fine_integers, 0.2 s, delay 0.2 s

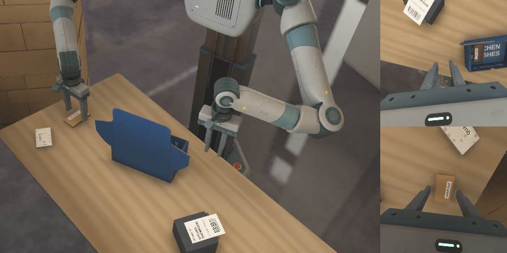R 509 -361 35, -1 0 -100, -10 -100 0, 80. L 506 239 210, 0 0 -100, 14 -99 0, 34. Base. Camera 1376 526 1262, -63 -28 -72, -50 86 10
50919,-36080,3491,-31373,1551,100,7973,50560,23911,20970,-31325,-2215,2,3368,0,0,0

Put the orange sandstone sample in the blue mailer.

50890,-36057,1385,-31367,1544,-54,3973,50527,23903,20988,-31334,-2216,2,3368,4,-7,-2
